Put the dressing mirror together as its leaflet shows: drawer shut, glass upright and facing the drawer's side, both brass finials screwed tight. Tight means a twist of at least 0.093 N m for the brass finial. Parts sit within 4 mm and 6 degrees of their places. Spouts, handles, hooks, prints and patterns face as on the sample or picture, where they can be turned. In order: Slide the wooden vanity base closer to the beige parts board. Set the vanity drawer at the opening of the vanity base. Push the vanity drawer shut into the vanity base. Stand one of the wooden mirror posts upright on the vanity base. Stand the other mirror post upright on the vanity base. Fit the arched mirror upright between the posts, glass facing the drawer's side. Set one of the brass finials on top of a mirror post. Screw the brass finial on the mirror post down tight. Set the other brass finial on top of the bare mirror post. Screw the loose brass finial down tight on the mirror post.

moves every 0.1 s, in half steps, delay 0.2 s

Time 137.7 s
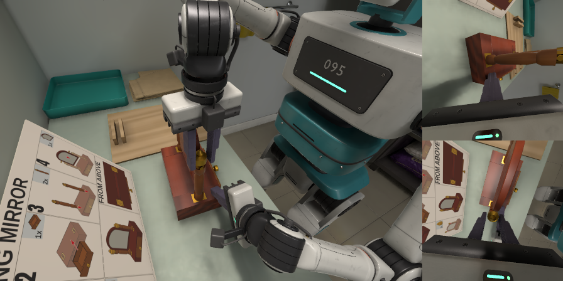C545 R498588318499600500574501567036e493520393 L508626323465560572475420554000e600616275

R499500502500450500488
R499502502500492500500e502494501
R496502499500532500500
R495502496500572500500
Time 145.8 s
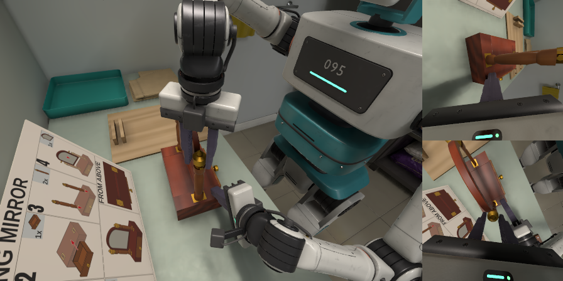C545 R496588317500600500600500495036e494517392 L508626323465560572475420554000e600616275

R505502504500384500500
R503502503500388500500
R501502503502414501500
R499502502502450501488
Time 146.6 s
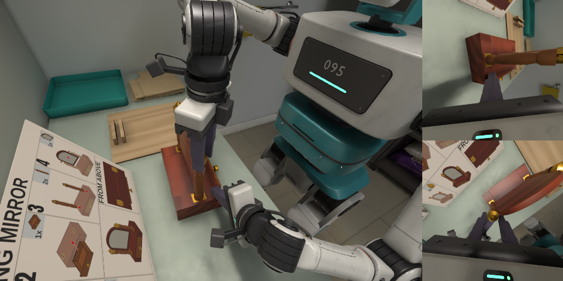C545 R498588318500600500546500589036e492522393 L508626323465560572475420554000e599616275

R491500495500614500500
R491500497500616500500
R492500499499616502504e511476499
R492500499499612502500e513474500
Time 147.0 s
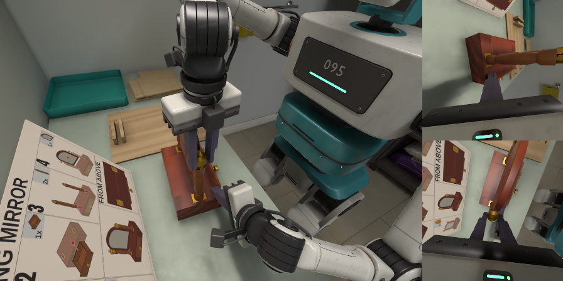C545 R497588317500600501595500532031e494518392 L508626323465560572475420554000e599616275

R492500499500586500500e508482501
R494500500500550500510
R496500499500508500505
R500502500500468500500
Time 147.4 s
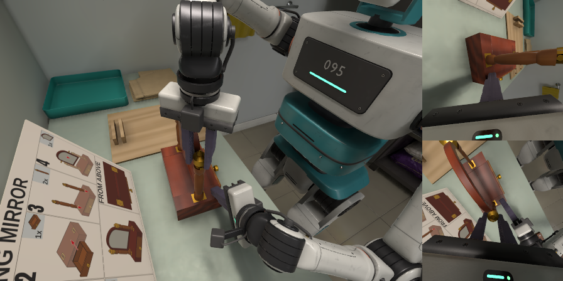C545 R496588317500600500592500461040e496514392 L508626323465560572475420554000e600616275

R503502499500428500500
R504502499500398500500
R504502501500386500500
R504502501500384500500e493516502
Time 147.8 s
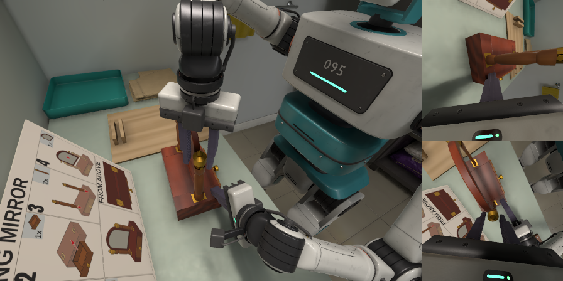C545 R496588317500600500600500495036e494517392 L508626323465560572475420554000e600616275

R503502503502384501500
R503502503500388500500
R501502503501414498500
R499502502501446498500
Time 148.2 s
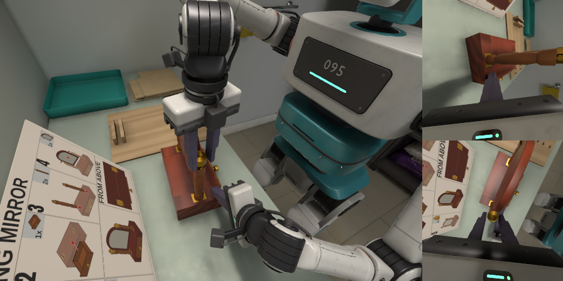C545 R498588318499600500574501567036e493520393 L508626323465560572475420554000e599616275

R499502502500474500500
hold
hold
hold
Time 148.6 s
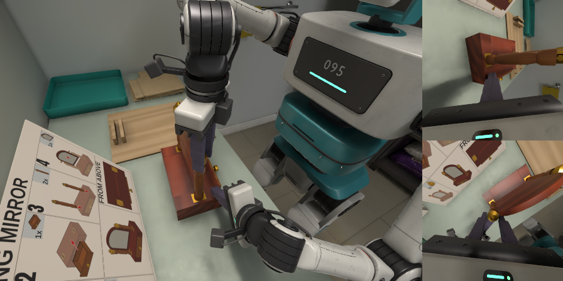C545 R498588319500600500536501593036e492522394 L508626323465560572475420554000e599616275

R497502497503518499488
R497502497501542498500
R495502496500574500500e507482498
R493500496500602500500
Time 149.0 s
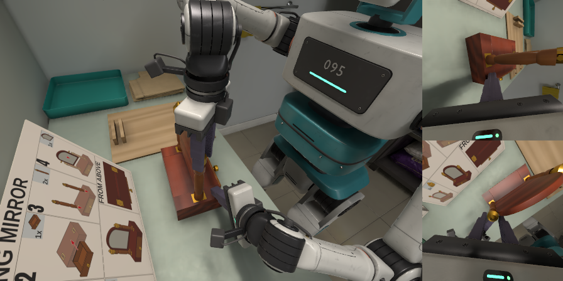C545 R498588318500600500546500589036e492522393 L508626323465560572475420554000e599616275

R491500495500614500500
R491500497500616500500
R492500497499616502500
R492500499499612502504e513474500
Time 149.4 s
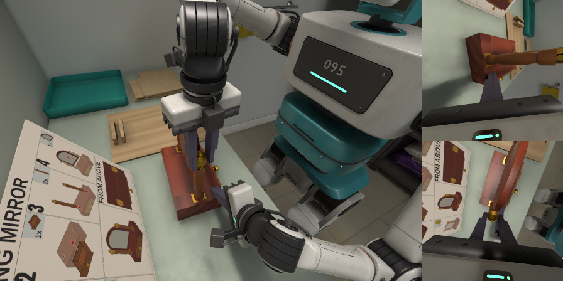C545 R497588317500600500595499532031e494518392 L508626323465560572475420554000e600616275

R492500499500584500500
R494500500500550500510
R496500499499508502505
R500502500500468500500
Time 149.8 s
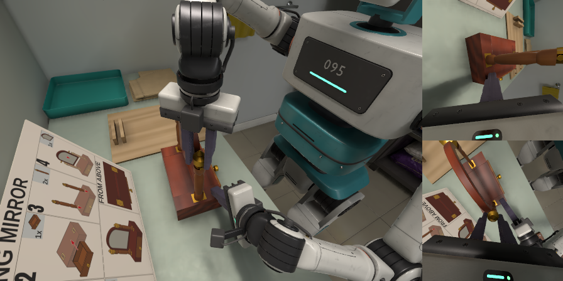C545 R496588317500600500594500465031e496515392 L508626323465560572475420554000e599616275

R503502499500428500500
R503502499500398500500
R504502501502386501500
R506502502501384498500
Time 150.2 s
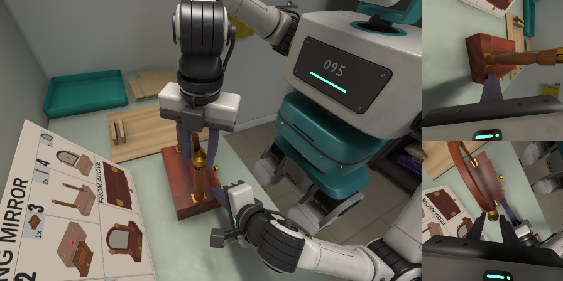C545 R496588317500600500600500495038e494517392 L508626323465560572475420554000e599616275

R505502504501384498500e493514502
R503502505500388500500
R501500503500414500500
R497502501500450500488
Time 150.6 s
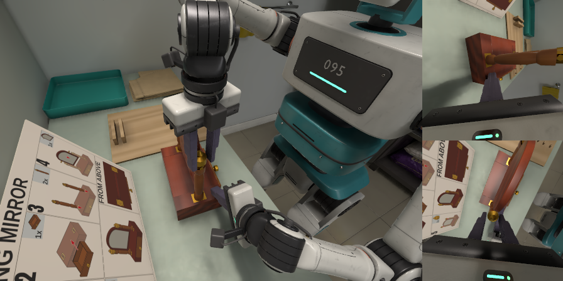C545 R498588318500600500567500575036e492521393 L508626323465560572475420554000e599616275

R498502499502494501500
R499502497501532498500
R495502496501572498500
R491502495500602500500
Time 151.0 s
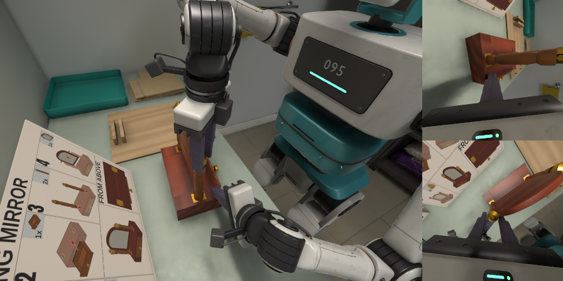C545 R498588318499600500546500589036e492522393 L508626323465560572475420554000e599616275

R491502497500614500500e511474497
R491502497500616500500e511474499
R492502499500616500500
R491502501500612500504
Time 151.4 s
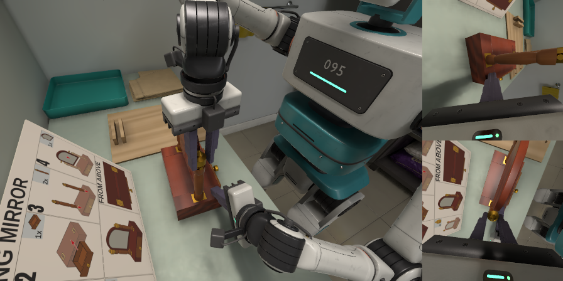C545 R497588317500600500595500532031e494517392 L508626323465560572475420554000e600616275

R493500502500586500500
R496500501500550500510
R498500499500508500505
R501500498500468500500
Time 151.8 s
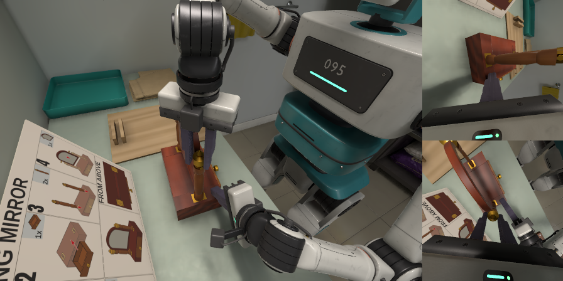C545 R496588317500600500592500461031e495515392 L508626323465560572475420554000e600616276

R503502499500428500500
R503502499500398500500
R504502499502386501500e494516498
R504502501502382501500
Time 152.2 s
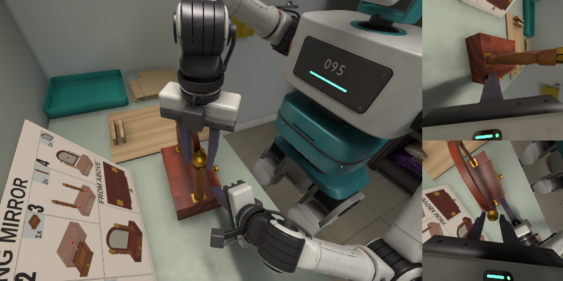C545 R496588317500600500600500495036e494517392 L508626323465560572475420554000e600616276

R503502503501382498500
R503502505501390498500
R501502504500416500500
R499502502500450500488
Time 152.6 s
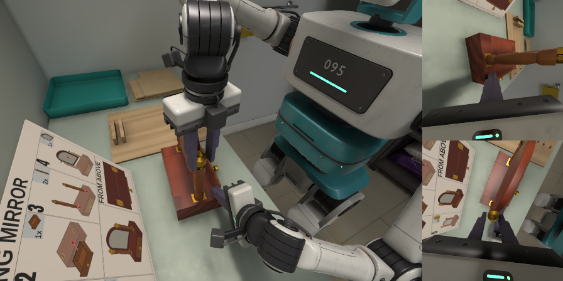C545 R498588318500600500567500575036e492522393 L508626323465560572475420554000e600616275

R498502499500492500500e503494499
R497502497500532500500
R495500496500572500500
R493500496500602500500
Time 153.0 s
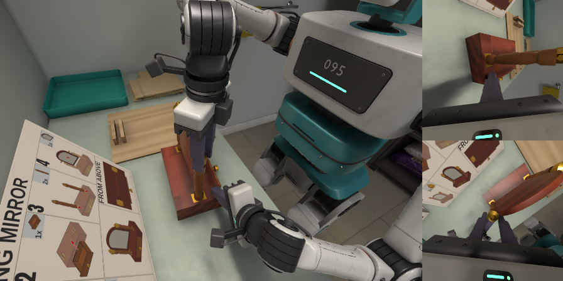C545 R498588318499600500546500589031e492521393 L508626323465560572475420554000e600616275

R491500495500614500500
R491500497500616500504e510478495
R492500499500616500500e511474497
R492500499500612500500e511478499
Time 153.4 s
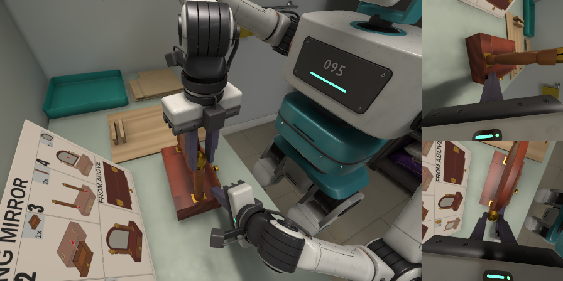C545 R497588317500600500595500532031e494518392 L508626323465560572475420554000e600616275

R492500499500586500500
R494500500500550500510
R498500499500508500505
R500502500500468500500
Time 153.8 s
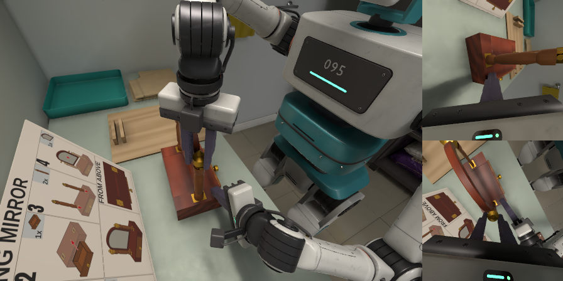C545 R496588317500600501592500461040e496514392 L508626323465560572475420554000e600616275

R503502499500428500500
R504502499500398500500
R504502499500386500500
R504502501501384498500e493516502
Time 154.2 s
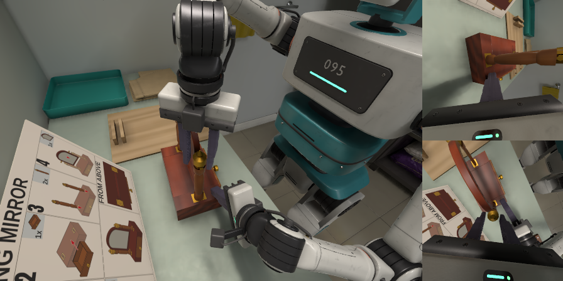C545 R496588317500600500600500495036e494517392 L508626323465560572475420554000e600616275

R503502503501384498500
R503502503500388500500
R501502504500414500500
R499502502500446500500
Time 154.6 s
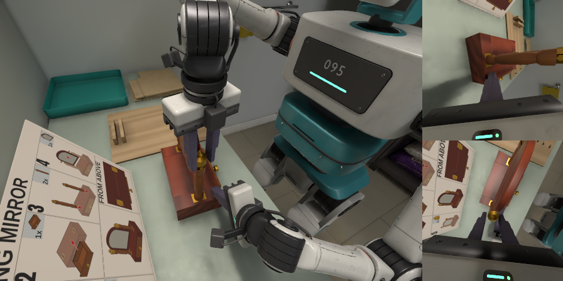C545 R498588318500600500567500574036e492521393 L508626323465560572475420554000e600616275

R497502501500474500500
hold
hold
hold
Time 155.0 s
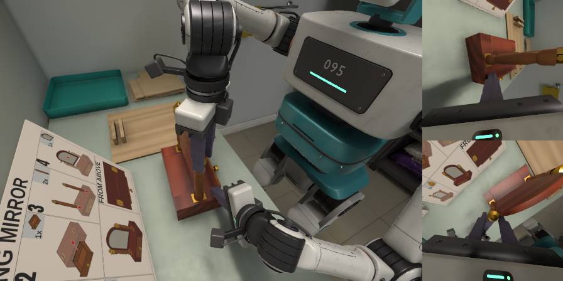C545 R498588318499600499536501593036e492523393 L508626323465560572475420554000e600616275

R499502497503518499488
R499502497501542498500
R497500497500574500500
R493500496500602500500e509478497
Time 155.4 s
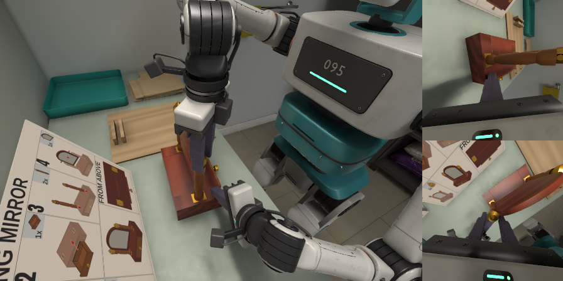C545 R498588318500600501546500589036e492522393 L508626323465560572475420554000e600616275

R493502496500614500500e511476497
R498502499500500500500 L498502499500500500500
hold
R500502500500482500504
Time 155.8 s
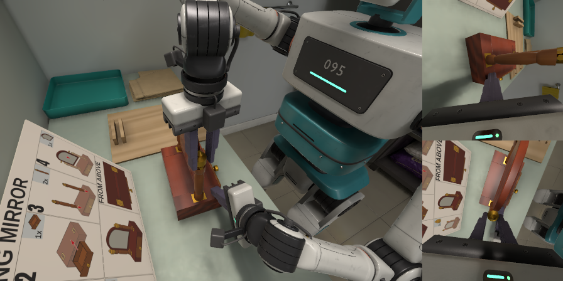C545 R497588317500600501589500545031e493520392 L508626323465560572475420554000e599616275

hold
hold
R498502499500502500500
R498502499500514500500 L500512500497500497500
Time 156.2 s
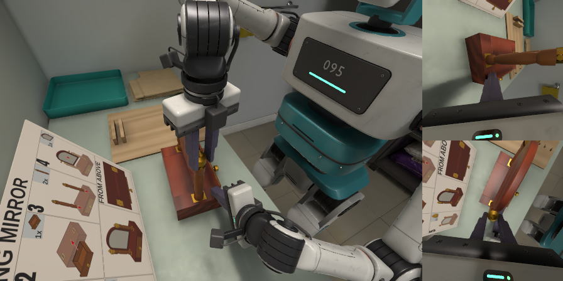C545 R498588318500600501579500562031e493520392 L508626323465560572475420554000e599616275

R497502501500528500500 L500520500495498496500
R497502501500536500500 L500522500
R496502501500536500500
R498502499500496500500 L498502499500500500500
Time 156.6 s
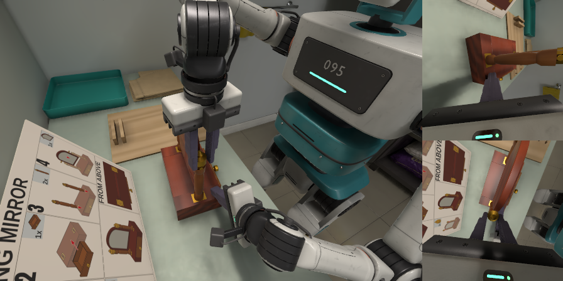C545 R497588318500600500589500546031e493519392 L508626323465561572474420555000e599616275

hold
hold
hold
hold
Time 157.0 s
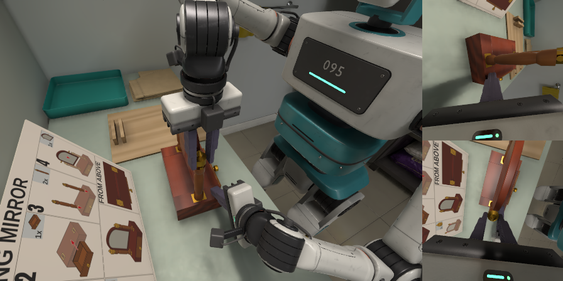C545 R497588318500600501588500547031e493520392 L508626323465560572474420555000e599616275

R496502499500528500500 L500512500499500497500
R496502499498558499500 L500520500497500497500
R494502498498568499500 L500522500
R494502500500568500500
R494502500500548500500
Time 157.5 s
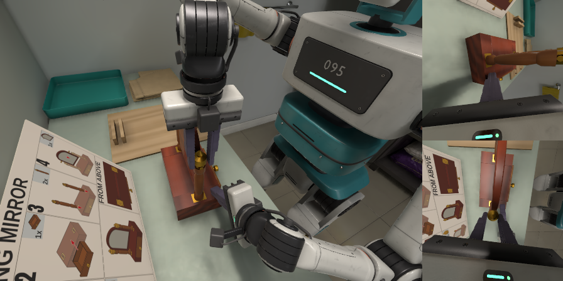C545 R497588317500600500598500517032e494518392 L508626323465560572474420555000e599616275

R496502499500528500510
R496502499500514500504
hold
hold
